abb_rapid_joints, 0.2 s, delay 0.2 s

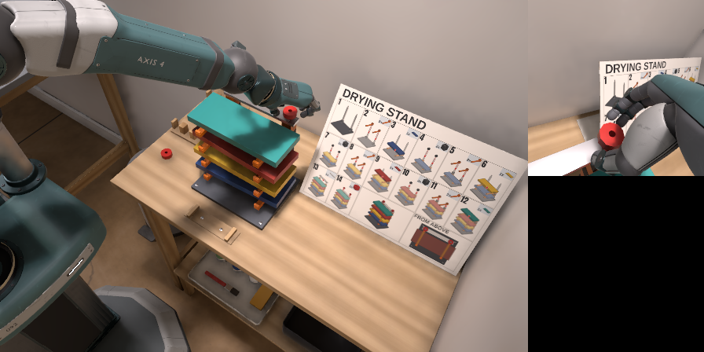R joints -65 28 95 14 34, 303 608 262, -23 30 -93, 77 63 1, 43, tips 16 18 124, 23 75 125, 6 77 125. Torso joints 608. Base. Camera 619 31 874, -34 51 -79, 83 56 1
MoveAbsJ [-65.5,28.2,95.1,13.9,33.6], vmax, fine, tool0;
g_MoveTo 43.4;
Set_thumb [15.5,17.6,124.0];
Set_index [23.5,75.5,125.2];
Set_middle [6.4,76.5,124.9];
Set_torso [607.9];
Set_base [0.0,0.0,0.0];

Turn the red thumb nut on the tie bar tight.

MoveAbsJ [-65.7,29.2,92.9,16.2,28.2], vmax, fine, tool0;
g_MoveTo 45.0;
Set_thumb [15.6,15.9,123.9];
Set_index [23.3,76.5,125.1];
Set_middle [6.4,76.3,125.4];
